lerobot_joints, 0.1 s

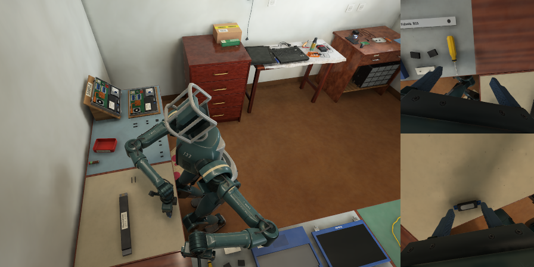R joints 92 -14 -94 92 -89 85 135, 285 157 38, 0 0 -100, -49 -87 0, 61. L joints 98 105 -79 123 -81 108 -105, 265 459 142, -1 0 -100, 83 -56 -1, 110. Torso joints 249. Base. Camera 371 685 1228, -30 -59 -75, -89 46 0
{"right_j1.pos": 91.8, "right_j2.pos": -13.7, "right_j3.pos": -94.5, "right_j4.pos": 92.2, "right_j5.pos": -88.5, "right_j6.pos": 85.1, "right_j7.pos": 134.8, "right_grip.pos": 56, "left_j1.pos": 98.3, "left_j2.pos": 104.7, "left_j3.pos": -79.0, "left_j4.pos": 122.5, "left_j5.pos": -80.9, "left_j6.pos": 107.6, "left_j7.pos": -105.2, "left_grip.pos": 100, "t1.pos": 248.6, "forward.pos": 0.0, "left.pos": 0.0, "turn_left.pos": 0.0}

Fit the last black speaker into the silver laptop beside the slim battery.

{"right_j1.pos": 90.6, "right_j2.pos": -13.9, "right_j3.pos": -96.0, "right_j4.pos": 92.0, "right_j5.pos": -89.8, "right_j6.pos": 83.8, "right_j7.pos": 135.0, "right_grip.pos": 56, "left_j1.pos": 98.3, "left_j2.pos": 104.8, "left_j3.pos": -79.0, "left_j4.pos": 122.5, "left_j5.pos": -80.9, "left_j6.pos": 107.6, "left_j7.pos": -105.2, "left_grip.pos": 100, "t1.pos": 248.5, "forward.pos": 0.0, "left.pos": 0.0, "turn_left.pos": 0.0}
